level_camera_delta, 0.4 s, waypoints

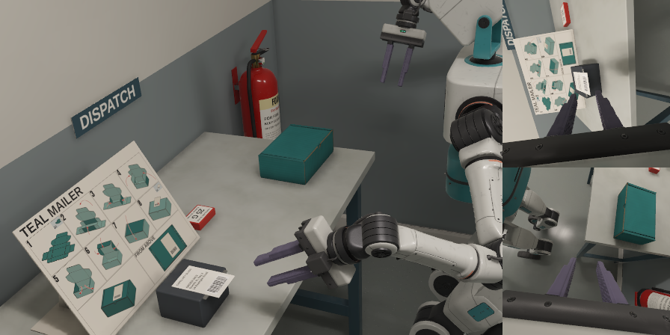R 377 706 1845, -30 90 -33, -89 -14 43, 44. L -35 757 997, -79 50 36, 45 87 -21, 40. Base. Camera 1698, -4 47 88, 100 9 0

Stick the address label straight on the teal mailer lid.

R500500500 L441555527514500529490 B500500500
